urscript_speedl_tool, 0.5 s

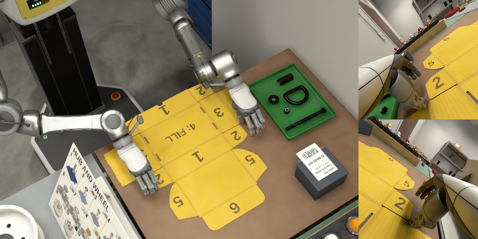R -187 1618 785, 16 95 -26, 49 -31 -81, 59, tips 12 13 134, 25 89 136, 6 89 135, -11 90 131. L 147 1618 987, 17 95 -26, -49 31 81, 59, tips 13 -14 134, 25 -89 136, 6 -89 135, -11 -89 131. Base. Camera 1646, -4 85 53, 100 5 0

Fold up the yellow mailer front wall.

speedl(in_tool([0.014, -0.104, -0.035, 0.00, 0.00, 0.00]), a=5) # right
rq_move(101) # right
set_thumb([-0.001, -0.002, 0.000]) # right
set_index([0.000, 0.000, 0.000]) # right
set_middle([0.000, 0.000, 0.000]) # right
set_ring([0.000, 0.000, 0.000]) # right
speedl(in_tool([-0.015, 0.102, -0.034, 0.00, 0.00, 0.00]), a=5) # left
rq_move(98) # left
set_thumb([-0.001, 0.002, 0.000]) # left
set_index([0.000, 0.000, 0.000]) # left
set_middle([0.000, 0.000, 0.000]) # left
set_ring([0.000, 0.000, 0.000]) # left
set_base([0.000, 0.000, 0.000])
